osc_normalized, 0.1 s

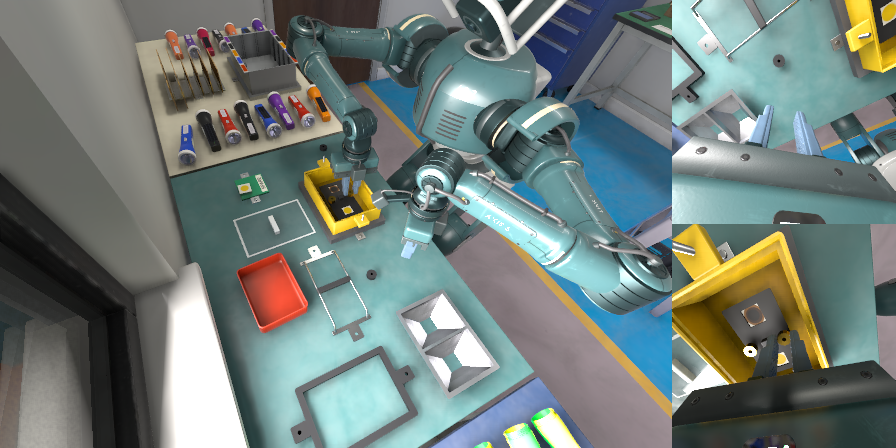R 348 4 51, 1 -1 -100, -98 19 -1, 18. L 352 260 135, 0 0 -100, -71 -71 0, 30. Base. Camera 677 506 690, -30 -52 -80, -90 44 5

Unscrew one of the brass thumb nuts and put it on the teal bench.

[0.000, 0.000, 0.000, 0.001, -0.001, 0.008, 1.00, 0.000, 0.000, 0.000, 0.000, 0.000, 0.000, 0.46, 0.000, 0.000, 0.000]
